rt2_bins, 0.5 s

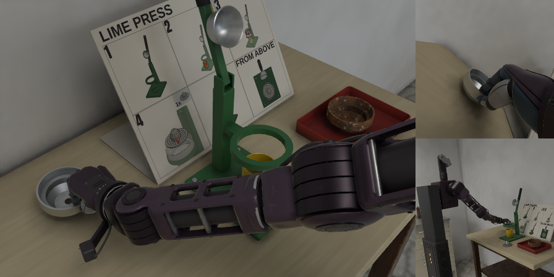R 671 -82 40, 49 -8 -87, 86 -14 50, 1, tips 12 30 104, 18 42 105, 3 44 105, -11 53 102, -24 41 92. Base. Camera 191 207 630, 45 -61 -65, -80 -59 0

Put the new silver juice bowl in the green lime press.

0 127 128 159 128 128 128 255 128 129 128 128 128 128 128 127 128 128 128 128 128 128 128 128 128 128
